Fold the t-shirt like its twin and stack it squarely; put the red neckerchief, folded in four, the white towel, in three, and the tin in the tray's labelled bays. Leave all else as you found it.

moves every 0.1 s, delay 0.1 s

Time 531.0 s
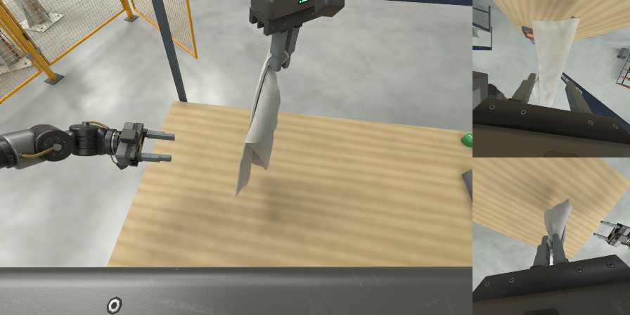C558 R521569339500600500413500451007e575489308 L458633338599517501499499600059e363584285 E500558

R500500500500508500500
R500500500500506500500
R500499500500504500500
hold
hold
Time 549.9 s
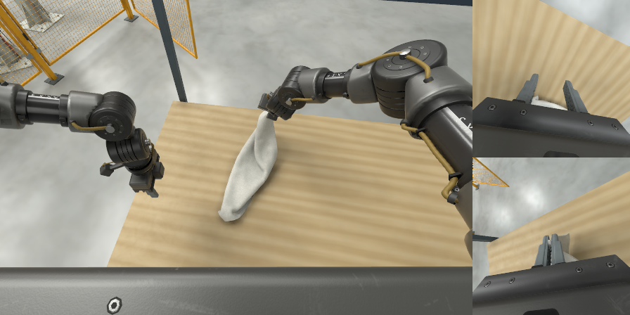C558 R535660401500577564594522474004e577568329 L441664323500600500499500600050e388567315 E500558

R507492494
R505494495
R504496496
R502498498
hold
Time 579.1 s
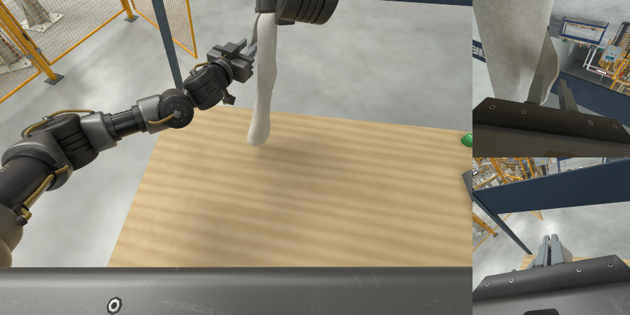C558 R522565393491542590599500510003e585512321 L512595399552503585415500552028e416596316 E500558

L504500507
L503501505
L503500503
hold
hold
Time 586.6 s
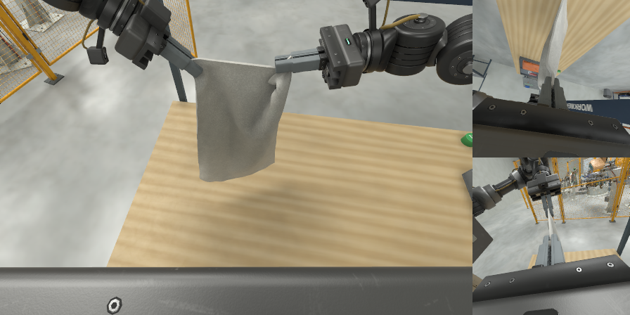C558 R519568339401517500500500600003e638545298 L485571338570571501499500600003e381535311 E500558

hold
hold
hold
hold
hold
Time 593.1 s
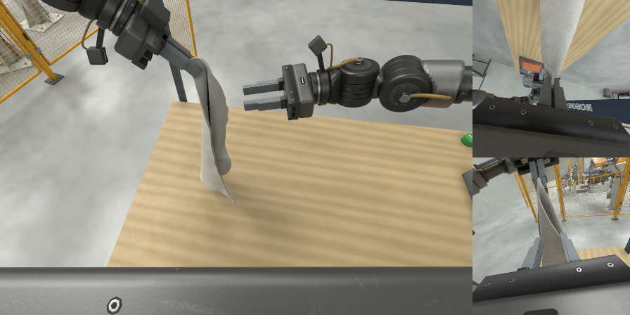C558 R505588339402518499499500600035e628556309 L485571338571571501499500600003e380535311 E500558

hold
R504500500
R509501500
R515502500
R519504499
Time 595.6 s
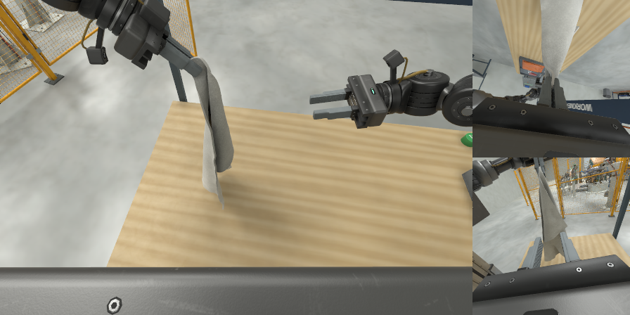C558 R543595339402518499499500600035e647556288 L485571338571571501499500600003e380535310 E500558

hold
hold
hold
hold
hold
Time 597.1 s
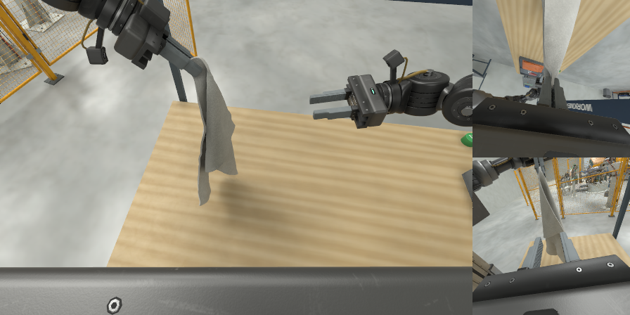C558 R543595339402518499499500600035e646556288 L485571338571571501499500600003e380535311 E500558

hold
hold
hold
hold
hold
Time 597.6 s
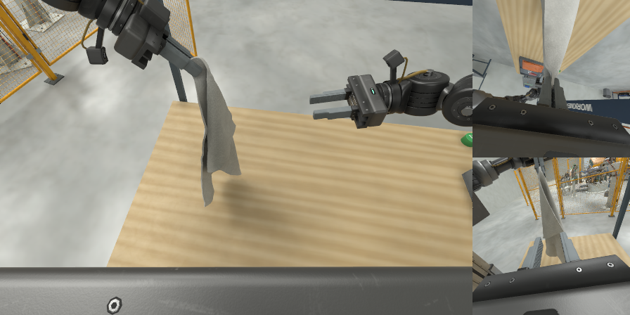C558 R543595339402518499499500600035e647556288 L485571338571571501499500600003e380535311 E500558

hold
hold
hold
hold
hold
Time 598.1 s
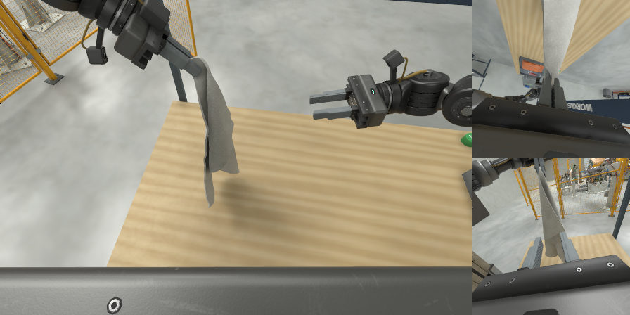C558 R543595339402518499499500600035e647556288 L485571338571571501499500600003e380535311 E500558

hold
hold
hold
hold
hold
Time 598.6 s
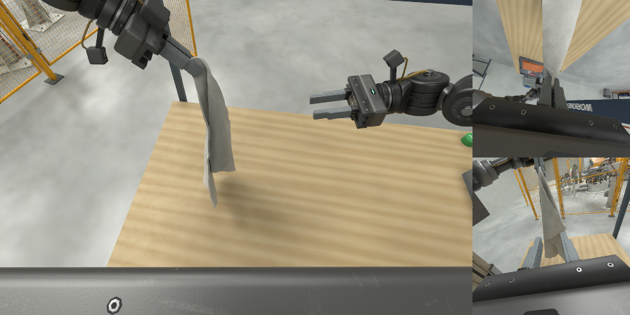C558 R543595339402518499499500600035e647556288 L485571338571571501499500600003e380535311 E500558

hold
hold
hold
hold
hold
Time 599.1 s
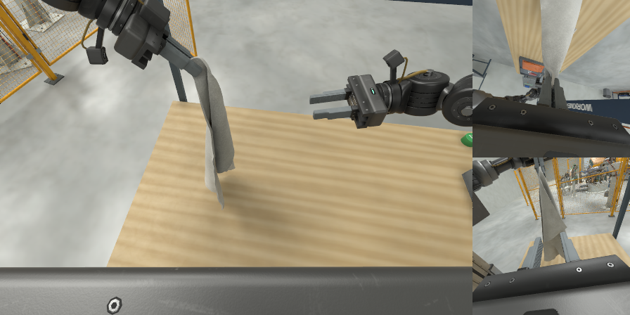C558 R543595339402518499499500600035e647556288 L485571338571571501499500600003e380535311 E500558

hold
hold
hold
hold
hold
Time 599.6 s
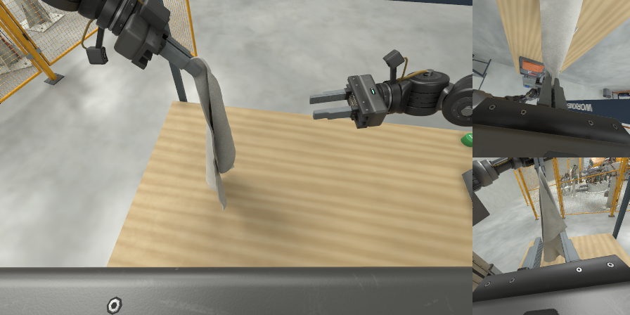C558 R543595339402518499499500600035e647556288 L485571338571571501499500600003e380535311 E500558

hold
hold
hold
hold
hold
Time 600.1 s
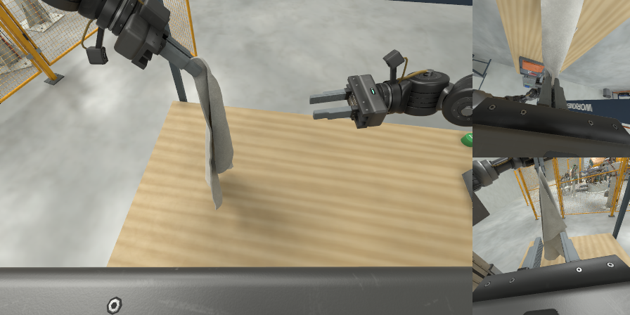C558 R543595339402518499499500600035e647556288 L485571338571571501499500600003e380535311 E500558

hold
hold
hold
hold
hold
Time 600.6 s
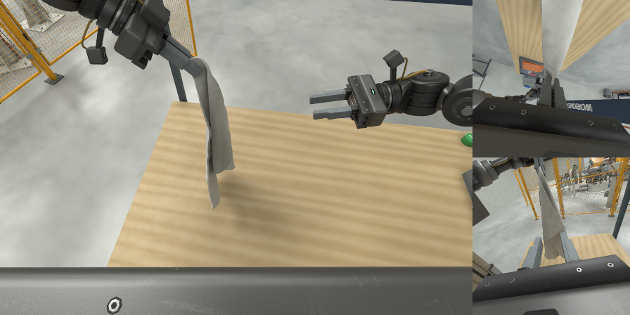C558 R543595339402518499499500600035e647556288 L485571338571571501499500600003e380535311 E500558

hold
hold
hold
hold
hold
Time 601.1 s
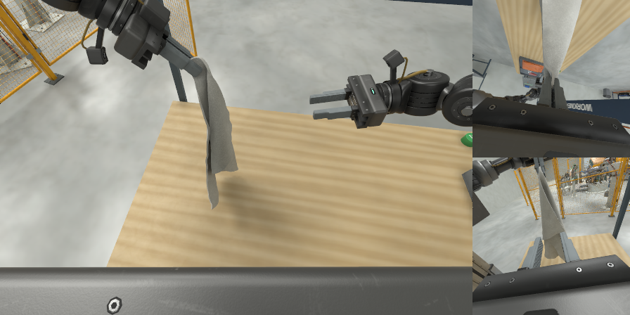C558 R543595339402518499499500600035e647556288 L485571338571571501499500600003e380535311 E500558

hold
hold
hold
hold
hold
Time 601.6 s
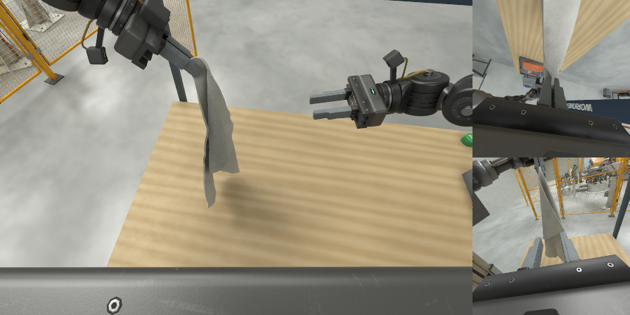C558 R543595339402518499499500600035e647556288 L485571338571571501499500600003e380535311 E500558

hold
hold
hold
hold
hold
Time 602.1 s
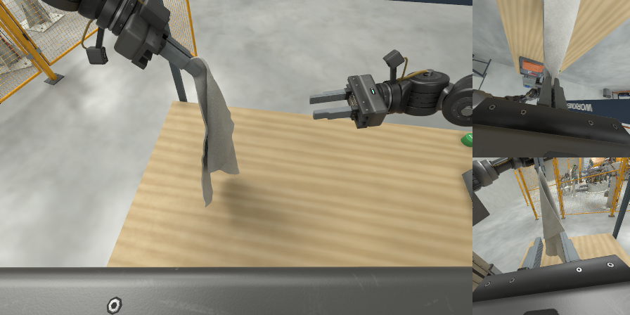C558 R543595339402518499499500600035e647556288 L485571338571571501499500600003e380535311 E500558

hold
hold
hold
hold
hold
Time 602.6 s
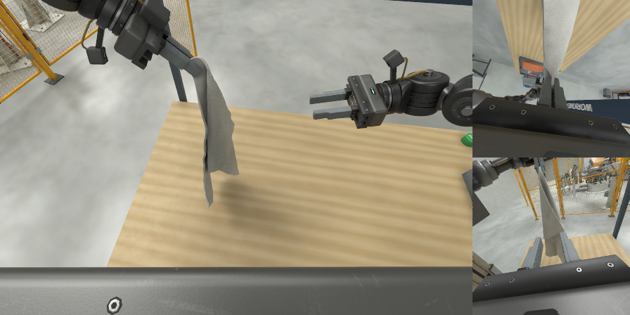C558 R543595339402518499499500600035e647556288 L485571338571571501499500600003e380535311 E500558

hold
hold
hold
hold
hold
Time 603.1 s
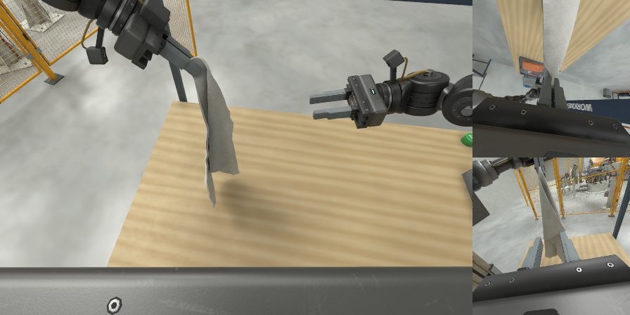C558 R543595339402518499499500600035e647556288 L485571338571571501499500600003e380535311 E500558

hold
hold
hold
hold
hold
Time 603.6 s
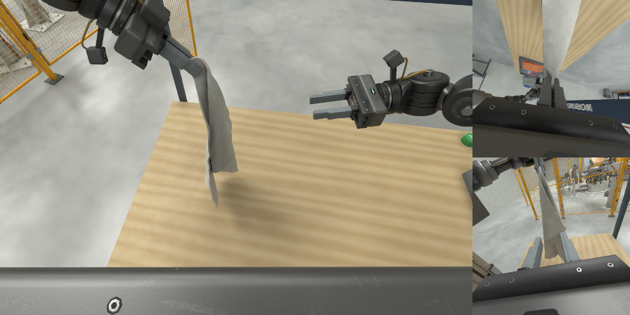C558 R543595339402518499499500600035e647556288 L485571338571571501499500600003e380535311 E500558

hold
hold
hold
hold
hold
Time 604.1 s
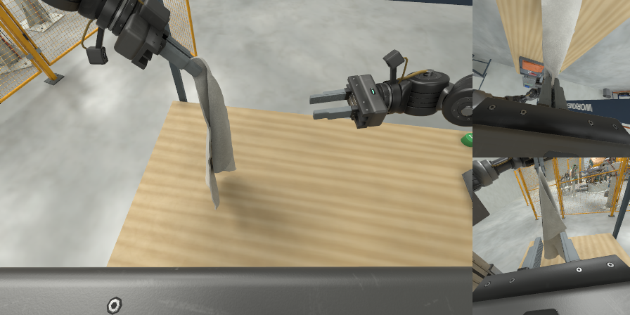C558 R543595339402518499499500600035e647556288 L485571338571571501499500600003e380535311 E500558

hold
hold
hold
hold
hold
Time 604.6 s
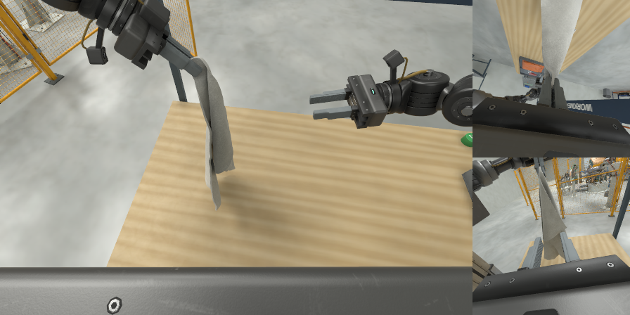C558 R543595339402518499499500600035e647556288 L485571338571571501499500600003e380535311 E500558

hold
hold
hold
hold
R499501499 L500500499500502500500
R498502499500499500500 L500500499500503500500
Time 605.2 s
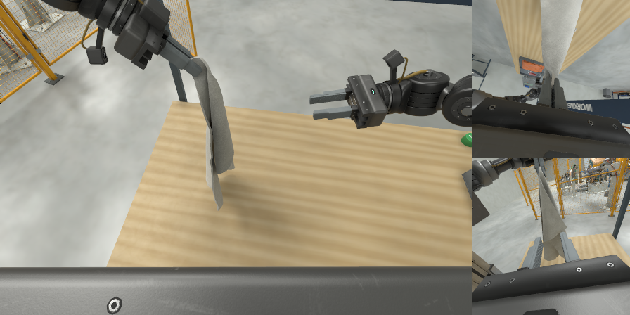C558 R543595339402518499499500600035e646556288 L485571338571571500500500600003e381535311 E500558

R497502498 L499500498500504500500
R496503498500499501500 L499499498500505500500
R494504497500498501500 L499499497500506500500
R493504497 L500499496500508500500
R493504497500498501500 L499500496500508500500
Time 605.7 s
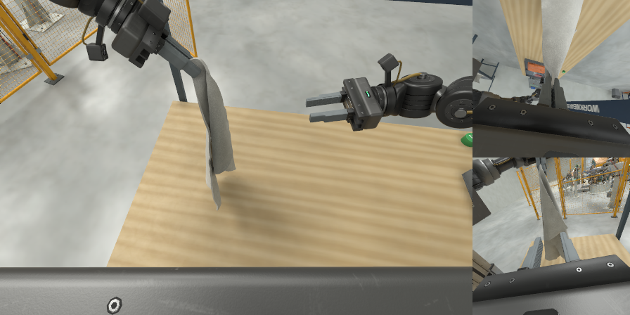C558 R540597338401517497497500600035e645557290 L484571337570571494509500600003e381534311 E500558

R494505497500498501500 L499500497500508499500
R494505497500498501500 L499500496500508500500
R493504496500498501500 L499500496500508500500
R493504496500498500500 L499500496500507500500
R494505496500498500500 L499500497500507500500
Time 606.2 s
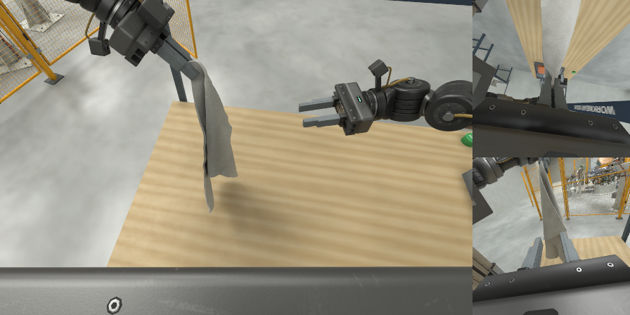C558 R537599336401515493493500600035e643559292 L484571335569571484523500597003e383534312 E500558

R494505497500498501500 L499499497500508500500
R493505497500498501500 L499499496500508500500
R493505497500498501500 L499500496500508500500
R494505497500498501497 L499500496500508500500
R494504497500498501500 L499500497500507500500
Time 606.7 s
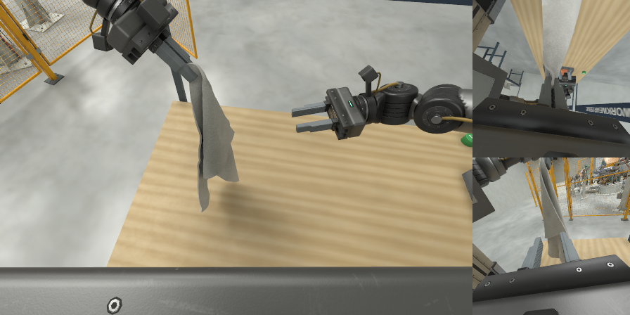C558 R533602335402513489489500599035e641561295 L483571333566571474537499593003e386532314 E500558

R493504497 L499499497500507500500
R493504497500498500500 L498499496500508500500
R494505497500498501500 L498500496500508500500
R494505497500498501500 L499500496500508500500
R493505496500498501500 L499500497500508500500
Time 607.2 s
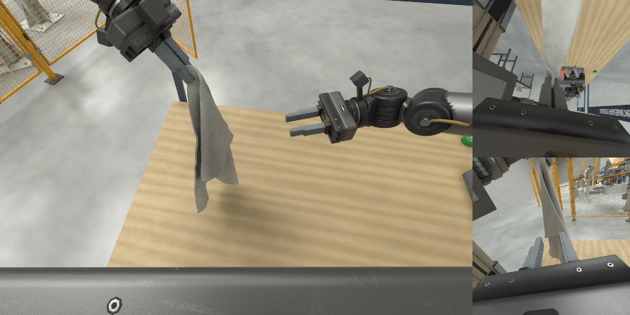C558 R530605334402512486486500599032e638563297 L483571332562571466548499588003e389530315 E500558

R493504496499498501500 L499499497500508500500
R494504496499498501500 L499500496500507500500
R494504497500498500500 L498500496500507500500
R493505497500498500500 L498500496500508500500
R493505497500498501500 L498500497500508500500
